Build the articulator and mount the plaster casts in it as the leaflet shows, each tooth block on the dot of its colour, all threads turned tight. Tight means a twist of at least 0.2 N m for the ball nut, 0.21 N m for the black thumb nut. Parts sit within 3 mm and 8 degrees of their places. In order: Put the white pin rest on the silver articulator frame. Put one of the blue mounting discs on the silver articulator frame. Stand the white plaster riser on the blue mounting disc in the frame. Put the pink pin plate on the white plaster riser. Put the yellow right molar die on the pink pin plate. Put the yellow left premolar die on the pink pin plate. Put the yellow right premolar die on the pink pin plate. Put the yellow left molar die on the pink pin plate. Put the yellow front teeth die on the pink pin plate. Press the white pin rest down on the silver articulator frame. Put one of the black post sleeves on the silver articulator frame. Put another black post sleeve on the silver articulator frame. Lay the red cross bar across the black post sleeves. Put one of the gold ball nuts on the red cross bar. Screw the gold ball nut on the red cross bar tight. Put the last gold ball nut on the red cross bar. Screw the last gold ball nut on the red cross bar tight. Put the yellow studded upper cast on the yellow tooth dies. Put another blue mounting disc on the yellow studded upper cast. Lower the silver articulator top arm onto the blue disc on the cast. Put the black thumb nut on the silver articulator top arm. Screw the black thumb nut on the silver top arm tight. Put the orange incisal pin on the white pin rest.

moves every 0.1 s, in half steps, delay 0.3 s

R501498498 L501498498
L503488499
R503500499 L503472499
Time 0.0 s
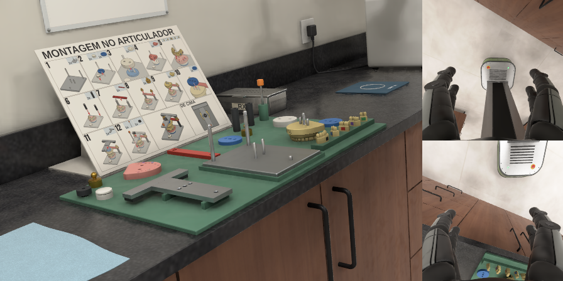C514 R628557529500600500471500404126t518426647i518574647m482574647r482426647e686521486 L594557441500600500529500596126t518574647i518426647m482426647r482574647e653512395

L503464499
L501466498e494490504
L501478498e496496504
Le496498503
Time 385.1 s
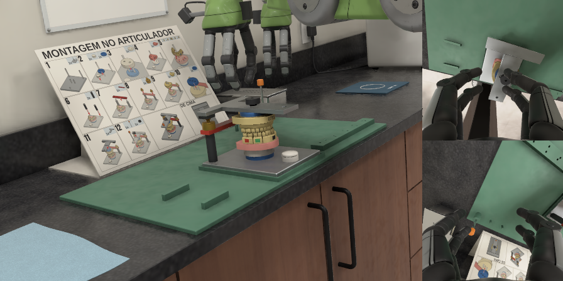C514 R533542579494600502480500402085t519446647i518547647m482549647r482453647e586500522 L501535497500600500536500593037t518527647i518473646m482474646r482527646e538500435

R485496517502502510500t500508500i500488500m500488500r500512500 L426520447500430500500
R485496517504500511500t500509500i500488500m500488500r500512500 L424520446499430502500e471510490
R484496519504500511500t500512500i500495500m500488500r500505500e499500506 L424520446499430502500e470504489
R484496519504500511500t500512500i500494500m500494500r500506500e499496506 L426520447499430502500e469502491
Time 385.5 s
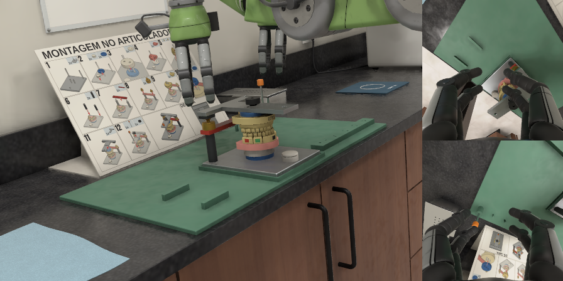C514 R530542582489599502480500402064t519455647i518535647m482538647r482465647e585501524 L487538488501600501493500600037t518527647i518473646m482474646r482527646e534503433

R485496517502500510500t500512500i500496500m500495500 L428520446499432502500e466500492
R487496516502500510500t500503499i500493498m500494498r500507498 L431518450499436502500
R488496514502500510500t500513496i500478493m500478493r500521493 L441514457499444502500
R488496514503500508500t500504500i500499500m500499500r500501500 L452512467499454502500
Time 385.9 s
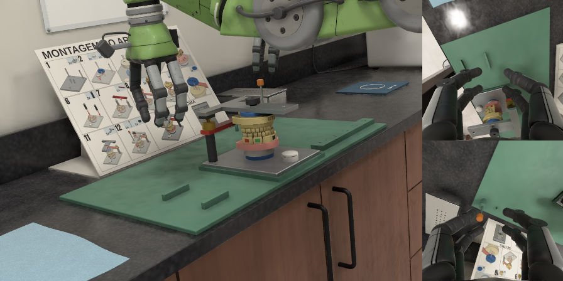C514 R525542587481598504480500402039t519470647i518525647m482525647r482475647e585500527 L469543476501600500439500579037t518527647i518473646m482474646r482527646e526505430

R491498513503500508500t500509498i500492497m500491497r500508497 L467508477499468502500
R492498512501500507500t500498502i500511503m500510503r500490503 L479504483501478503500
R493496510501500507500m500507502 L492500489
R493496510501500507500r500492503 L500498496500498500500
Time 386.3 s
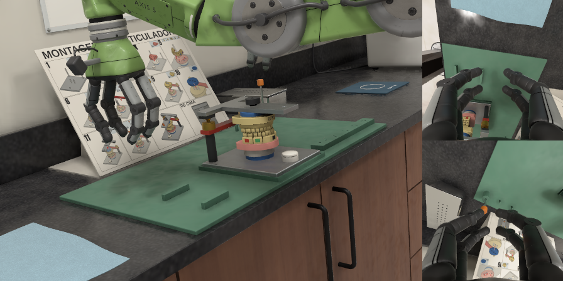C514 R522541590475597505480500402018t519479645i518513644m482514644r482486644e584501528 L457547468501600500414501551037t518527647i518473646m482474646r482527646e519507429

R494496508502500505500
R494498508502500505500 L503498499500500500500
R495498506
R497498505501500503500
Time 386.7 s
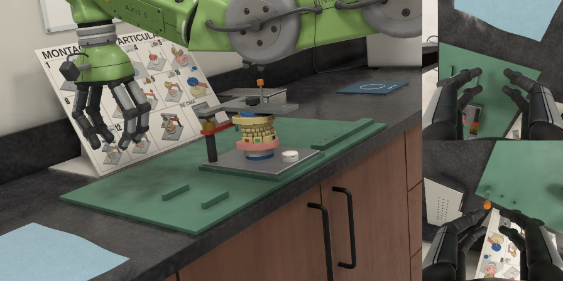C514 R520541593471596506480500402026t519478646i518521646m482520646r482480646e584501530 L455547466500600500411500545037t518527647i518473646m482474646r482527646e519507429

R499498502501500503500
R499498502501500503500
R499498502501500503500
R499496502
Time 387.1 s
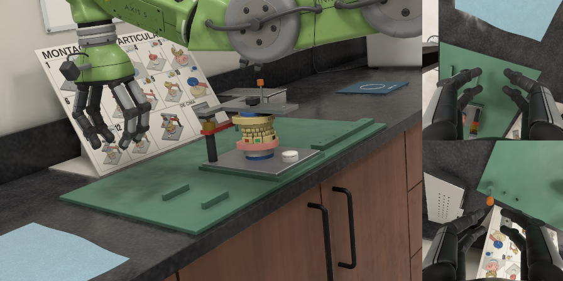C514 R519541595468595506480500402028t519478647i518522646m482521647r482479647e584501531 L455547467500600500411500545037t518527647i518473646m482474646r482527646e519507429

hold
hold
hold
hold
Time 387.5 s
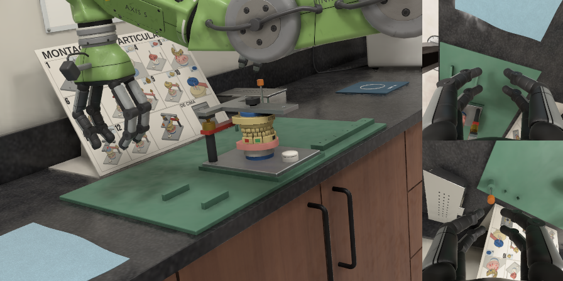C514 R518540595467594507480500402028t519478647i518522646m482521647r482479647e584501531 L455547466500600500411500545037t518527647i518473646m482474646r482527646e519507429

hold
L503498499
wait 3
R503500499e499504502 Le500492500
Re499500502 L501500498e502490501
Re500492500 Le500492500
Re501490498 Le500494500
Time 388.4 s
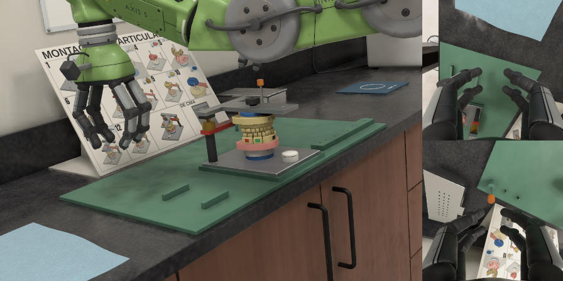C514 R518541595467594507480500402028t519478647i518522646m482521647r482479647e584501531 L455547467500600500411500545037t518527647i518473646m482474646r482527646e519507429

Re500492500 Le499496502
Re500494500 L503498499e499498502
Re500496500 Le499498502
Re500496500 Le499498502
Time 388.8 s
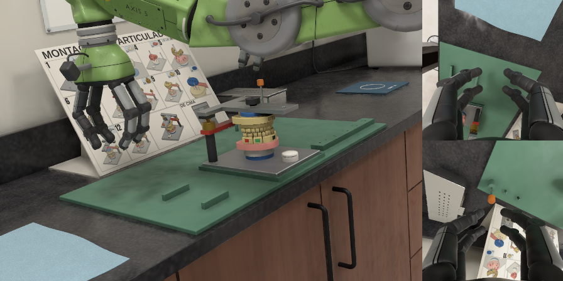C514 R518541595467594507480500402028t519478647i518522646m482521647r482479647e584500531 L455547467500600500411500545037t518527647i518473646m482474646r482527646e519505429

Re500490500
hold
hold
hold
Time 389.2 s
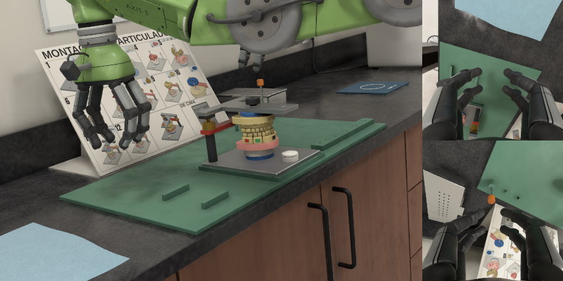C514 R518541595467594507480500402028t519478647i518522646m482521647r482479647e584499531 L455547467500600500411500545037t518527647i518473646m482474646r482527646e519504429

hold
hold
hold
hold
hold
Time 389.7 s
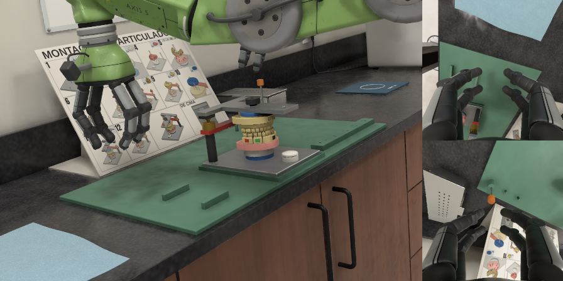C514 R518541595467594507480500402028t519478647i518522646m482521647r482479647e584498531 L455547467500600500411500545037t518527647i518473646m482474646r482527646e519504429

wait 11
R503500499500506500500
R504502500500514500500
R507506499500524500500
R507510499500530500500
R507514499500528500500
R506516501502522501500
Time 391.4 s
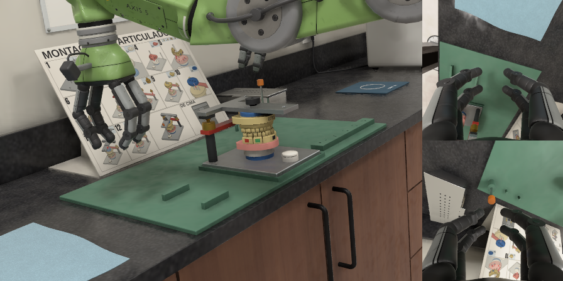C514 R518541596467594508475500403028t519478647i518522646m482521647r482479647e584499530 L455547467500600500411500545037t518527647i518473646m482474646r482527646e519504429

R504520500502512501500
R503524499
R501524498
R501518498
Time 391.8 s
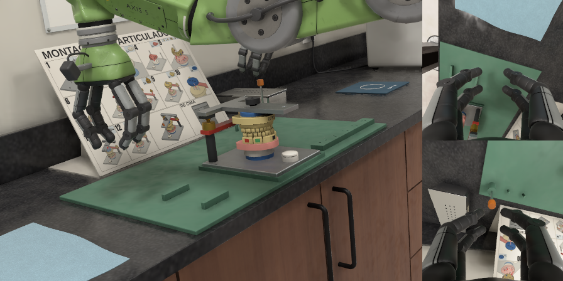C514 R520545596470594515456500410028t519478647i518522646m482521647r482479647e585503527 L455547467500600500411500545037t518527647i518473646m482474646r482527646e519504429

R501508498
R504502497
hold
Rt500503500i500498500m500497500r500503500
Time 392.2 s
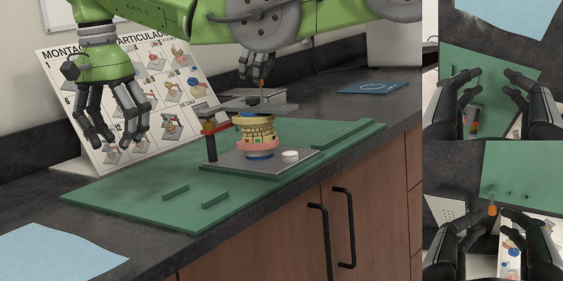C514 R519549596470594515456500410028t519478647i518522646m482521647r482479647e586505527 L455547467500600500411500545037t518527647i518473646m482474646r482527646e519504429

Rt500505500i500496500m500495500r500505500
Rt500505500m500495500r500505500
Rt500505500i500496500m500495500r500505500
R501498498t500505500i500496500m500495500r500505500
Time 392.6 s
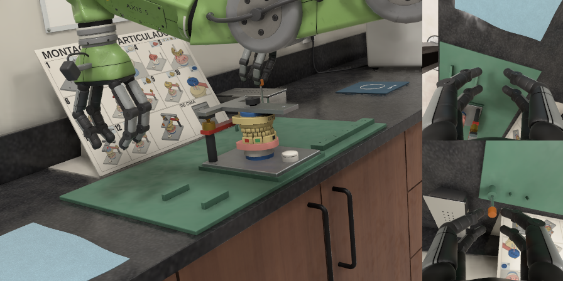C514 R520549596470594515456500410027t519478647i518522646m482521647r482479647e586505527 L455547467500600500411500545037t518527647i518473646m482474646r482527646e519504429

Rt500505500i500496500m500495500r500505500
Rt500505500i500496500m500495500r500506500
Rt499500500i500501500m500495500r500506500
Rt500499500m500495500r500506500
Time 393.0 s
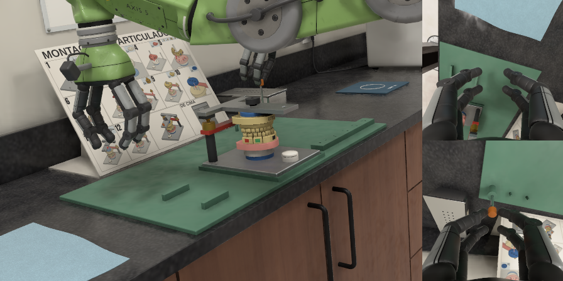C514 R520549596470594515456500410015t519486647i518517646m482514647r482486647e586505527 L455547467500600500411500545037t518527647i518473646m482474646r482527646e519504429

Rm500494500r500506500
Rm500494500
Rt500505498i500494498m500495497r500505497
Rt500509497i500489497m500491495r500510495
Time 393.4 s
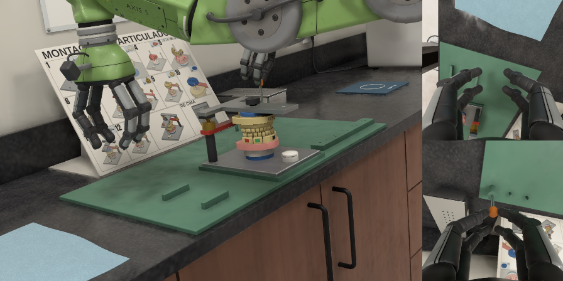C514 R520549596470594515456500410015t518486647i518517647m482509647r482492647e586505527 L455547467500600500411500545037t518527647i518473646m482474646r482527646e519504429

Rt500501500i500499500m500497499r500503499
Rt500503499i500497499m500494498r500506498
Rt500506498i500491497m500489496r500511496
Rt500509496i500487495m500485493r500515493
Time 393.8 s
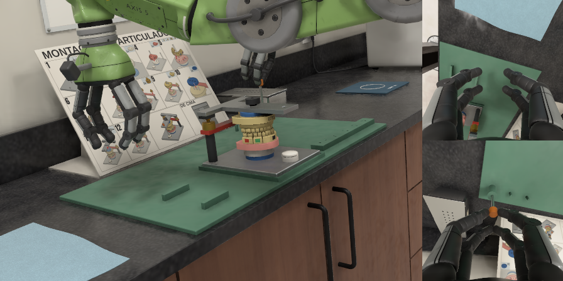C514 R520549596470594515456500410012t519488646i518516646m482506646r482494646e586505527 L455547467500600500411500545037t518527647i518473646m482474646r482527646e519504429

hold
Rt500509496i500487495m500485493r500515493
hold
hold
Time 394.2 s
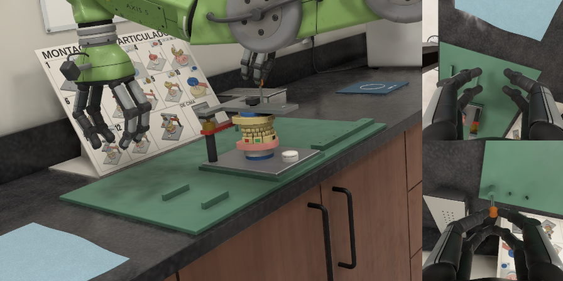C514 R520549596470594515456500410011t519489646i518516646m482506647r482495647e586505527 L455547467500600500411500545037t518527647i518473646m482474646r482527646e519504429

hold
hold
R503498499
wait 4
R503480499
R503462499
R501444498
R502436496
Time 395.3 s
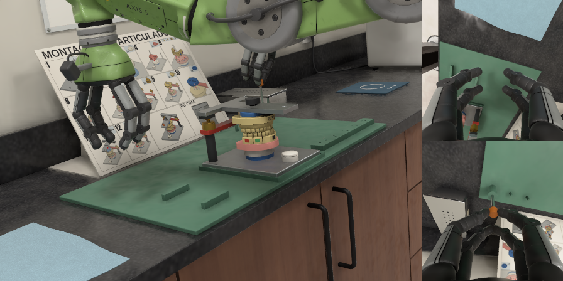C514 R520549596470594515456500410011t519489646i518515646m482506647r482495647e586505527 L455547467500600500411500545037t518527647i518473646m482474646r482527646e519504429

R502426496
R502422496
R501408494
R502400483
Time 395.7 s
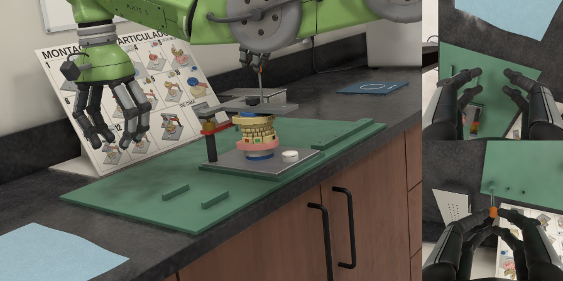C514 R520537596469594516456500410011t519489646i518515646m482506647r482495647e585500528 L455547467500600500411500545037t518527647i518473646m482474646r482527646e519504429

R503408459
R505430431
R505458404
R506482389498500499500
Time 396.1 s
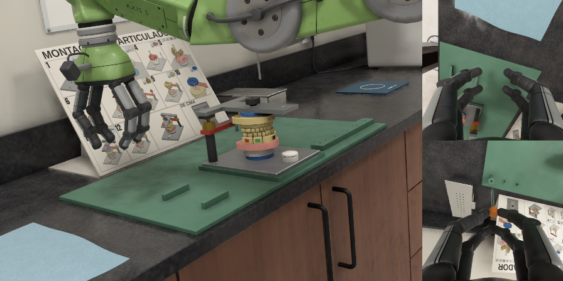C514 R520518594469594516456500410011t519489646i518515646m482506647r482495647e583491528 L455547467500600500411500545037t518527647i518473646m482474646r482527646e519504429

R505496382
R504500384
R504502384e521512435
R506502385e526508435 Le497500501
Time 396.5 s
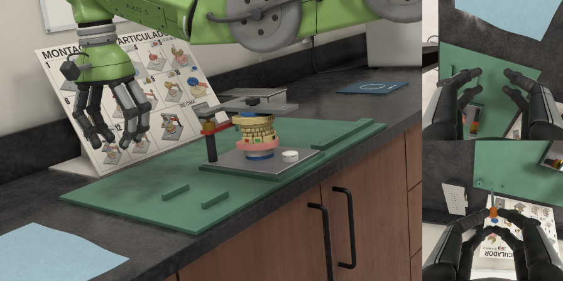C514 R521511574469594516455500411011t519489646i518515646m482506647r482495647e586495516 L455547467500600500411500545037t518527647i518473646m482474646r482527646e519504429

R506502385
R507502383496500498500
R506500385e518516451
R506502385
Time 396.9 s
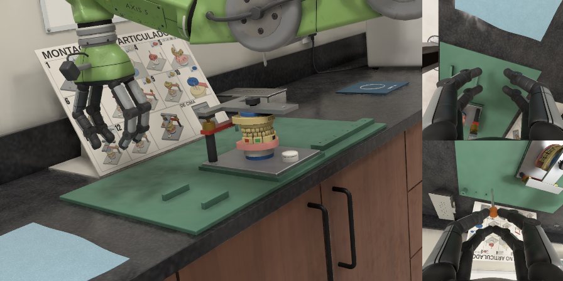C514 R521510550469594516455500411011t519489646i518515646m482506647r482495647e592498502 L455547467500600500411500545037t518527647i518473646m482474646r482527646e519504429

R506502385
R506500385
R508504386
R508510390
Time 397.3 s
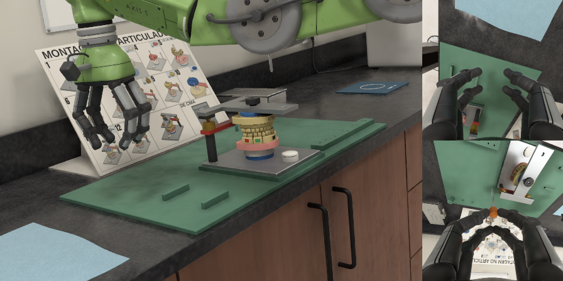C514 R522511529469594515455500411011t519489646i518515646m482506647r482495647e595501494 L455547467500600500411500545037t518527647i518473646m482474646r482527646e519505429

R506522407
R506532429
R505534458
R504528479
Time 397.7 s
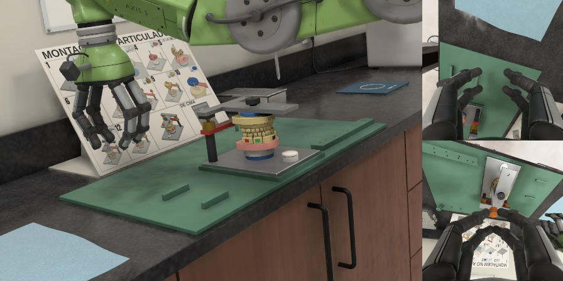C514 R523512503469594515455500411011t519489646i518515646m482506647r482495647e601503484 L455547467500600500411500545037t518527647i518473646m482474646r482527646e519505429

R504516493
R504504497
hold
hold
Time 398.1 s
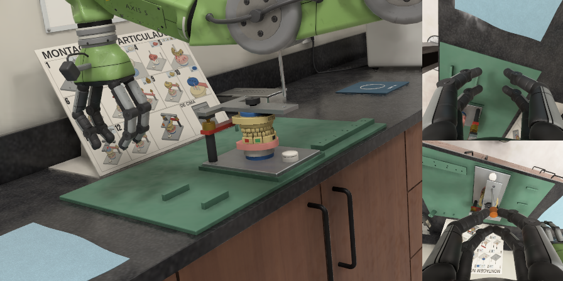C514 R523518495470594515455500411011t519489646i518515646m482506647r482495647e602507482 L454547467500600500411500545037t518527647i518473646m482474646r482527646e519505429

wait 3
R502500501
hold
Rt500507497i500486494
hold
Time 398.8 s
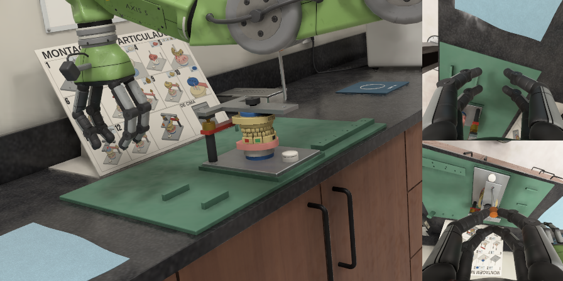C514 R523518495470594514455499411011t519489646i518515646m482506647r482495647e602507482 L455547467500600500411500545037t518527647i518473646m482474646r482527646e519505429

hold
R504502500499500502500
R504506500498500504500
R504510500498500504500
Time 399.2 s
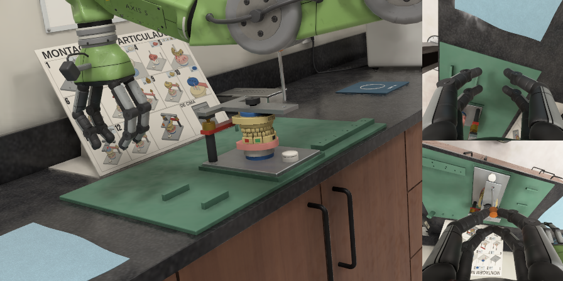C514 R523518495470594514455499411011t519488646i518515646m482506647r482495647e602507482 L455547467500600500411500545037t518527647i518473646m482474646r482527646e519505429

R503510499498500504500
R503512499
R503512499
R503508499
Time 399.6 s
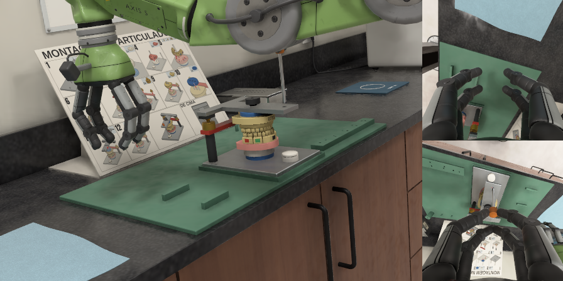C514 R523520495468594514455498410011t519488646i518515646m482506647r482495647e603510482 L455547467500600500411500545037t518527647i518473646m482474646r482527646e519505429

hold
hold
hold
hold
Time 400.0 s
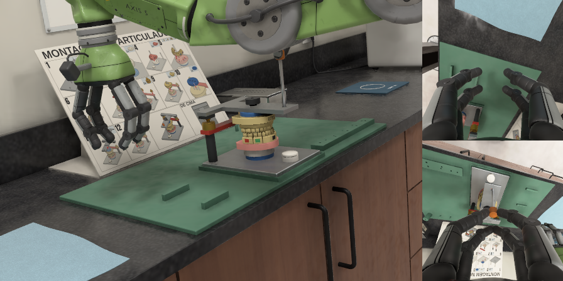C514 R523522495467594513455497411011t519488646i518515646m482506647r482495647e603512482 L455547467500600500411500545037t518527647i518473646m482474646r482527646e519505429

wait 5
R503514499t500509497i500488495e507502499
R503530499e516508499
R503540499
R504544500
R503546499
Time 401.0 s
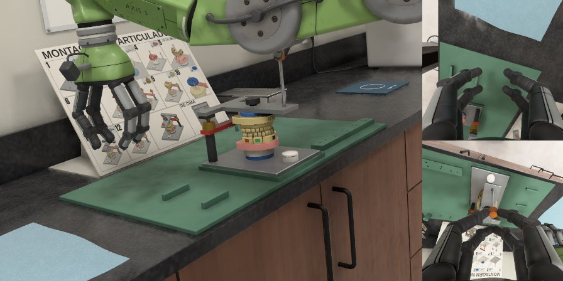C514 R523524495468594513455497411011t519488646i518515646m482506647r482495647e605513482 L455547467500600500411500545037t518527647i518473646m482474646r482527646e519505429

R503546499
R503538499
R504530502
R504522502
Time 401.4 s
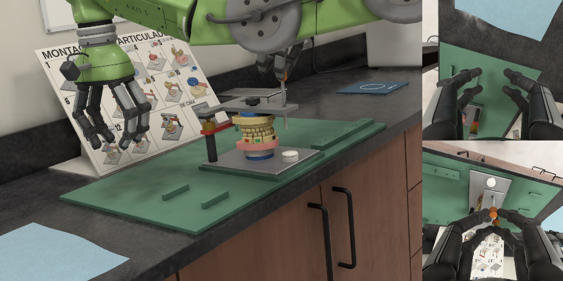C514 R523533495467594513455497411010t519488647i518515646m482506647r482495647e607517482 L455547467500600500411500545037t518527647i518473646m482474646r482527646e519505429

R505518503
R506516501
R504512500
R503506499
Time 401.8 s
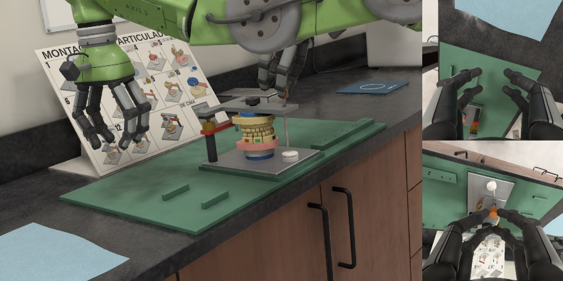C514 R523540495467594513455497411010t519488647i518515646m482506647r482495647e610522482 L455547467500600500411500545037t518527647i518473646m482474646r482527646e519505429

hold
hold
R502496501
R503492499
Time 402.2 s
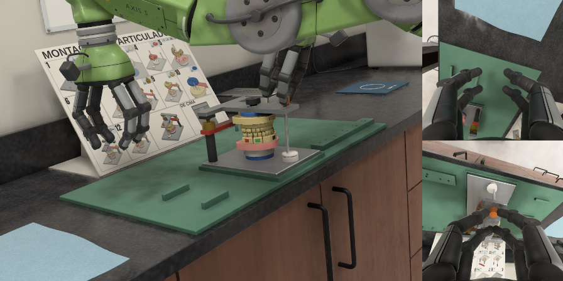C514 R523542495467594513455497411010t519488647i518515646m482506647r482495647e610523482 L455547467500600500411500545037t518527647i518473646m482474646r482527646e519505429

R503492499504500497500
R501494498506500496500
R502498496507500495500
R502498496507500495500
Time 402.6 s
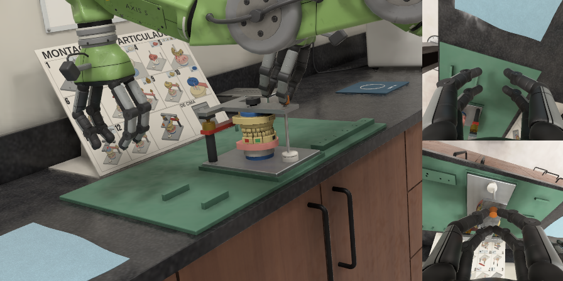C514 R523542496467594513455497411010t519488647i518515646m482506647r482495647e610522482 L455547467500600500411500545037t518527647i518473646m482474646r482527646e519505429

R501498498506500496500
R501502498504500497500
R503504499503500499500
R504506500
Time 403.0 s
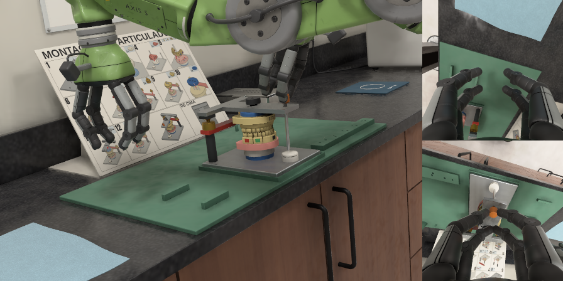C514 R523541495471594518455504411010t519488647i518515646m482506647r482495647e608521481 L455547467500600500411500545037t518527647i518473646m482474646r482527646e519505429

hold
R503502499
hold
hold
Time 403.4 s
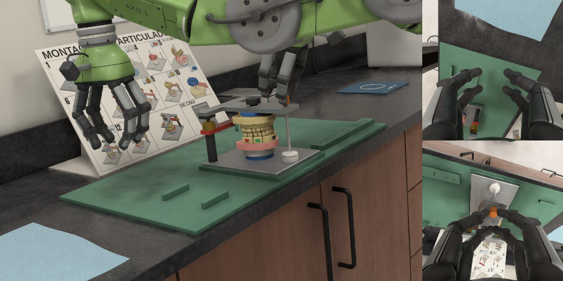C514 R523542495472594520455505411010t519488647i518515646m482506647r482495647e608521481 L455547467500600500411500545037t518527647i518473646m482474646r482527646e519505429

hold
Rt500505498i500494498m500492497r500508497
Rt500499500i500499500m500499500r500501500
Ri500501500m500501500r500499500
Rt500498500i500501500m500502500r500499500
Rt500498500i500502500m500502499r500498499
Rt500497500i500503500m500502500r500497500
Rt500493499i500509500m500512499r500488499
Rt500494500m500512500r500487500
Rt500496500i500505501
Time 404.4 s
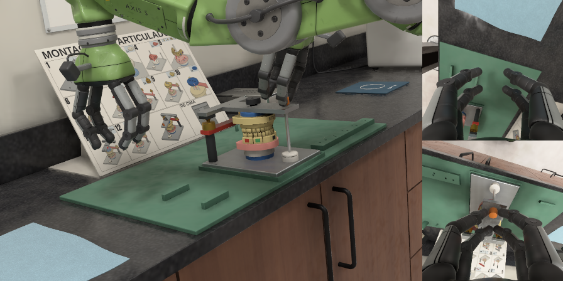C514 R523543495472594520455505411016t519485647i518517646m482509647r482492647e608521481 L455547467500600500411500545037t518527647i518473646m482474646r482527646e519505429

Ri500501501
Ri500498501m500502500
Ri500496500
hold
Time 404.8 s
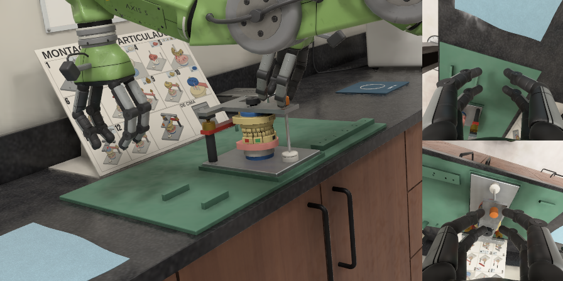C514 R523543495472594520455505411029t519479647i518525647m482520647r482480647e608521481 L455547467500600500411500545037t518527647i518473646m482474646r482527646e519505429

hold
R503482499
R503466499
R504454502
R504452506498498499500
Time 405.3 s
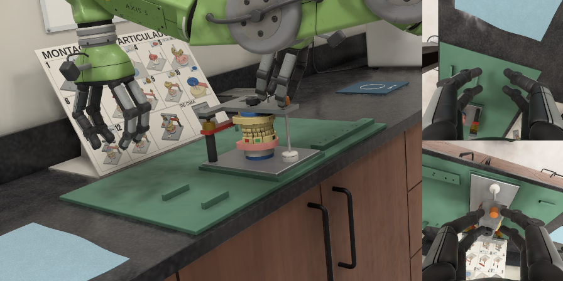C514 R523543495472594520455505411026t519479647i518521647m482521647r482479647e608521481 L455547467500600500411500545037t518527647i518473646m482474646r482527646e519505429

R507464517499492497500
R512480530497488496500
R517490547496482494500
R519494561497476492500
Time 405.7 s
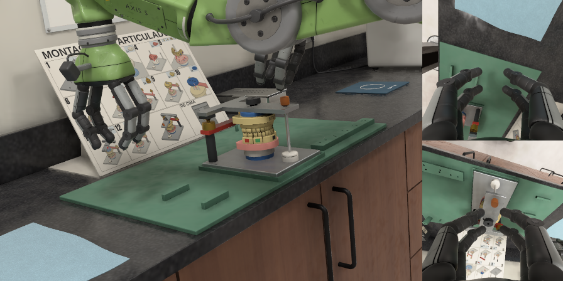C514 R523533496472594519457505410026t519479647i518521647m482521647r482479647e606516482 L455547467500600500411500545037t518527647i518473646m482474646r482527646e519505429

R522504576496468491500
R527512589496464489500
R530516597497462487500
R530518602497460487500
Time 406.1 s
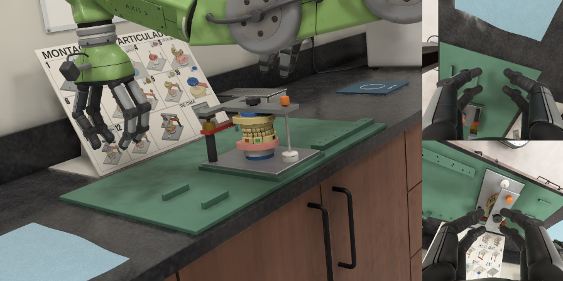C514 R526532507474596512471505404026t519479647i518521647m482521647r482479647e606513485 L455547467500600500411500545037t518527647i518473646m482474646r482527646e519505429

R530518602498458486500
R530520602500458487500
R529520599502458487500
R529520599503458486500
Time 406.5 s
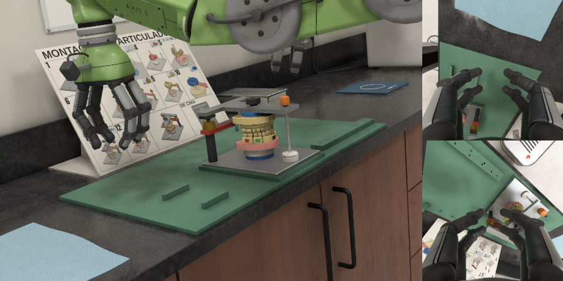C514 R532535525480598503496503400026t519479647i518521647m482521647r482479647e605509490 L455547467500600500411500545037t518527647i518473646m482474646r482527646e519505429

R529518599504458487500
R528518597506460487500
R523516583505466489500
R519512565506474492500
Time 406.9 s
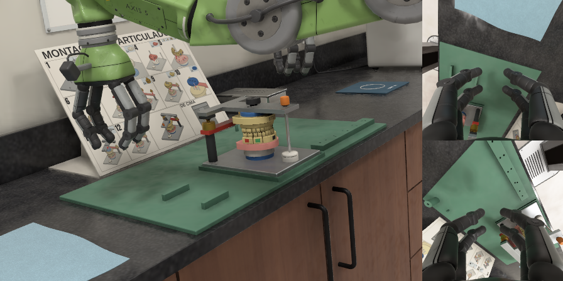C514 R538540546490599497527500404026t519479647i518521647m482521647r482479647e600503500 L455547467500600500411500545037t518527647i518473646m482474646r482527646e519505429

R515508546507480495500
R511504528504486496500
R504500513
hold
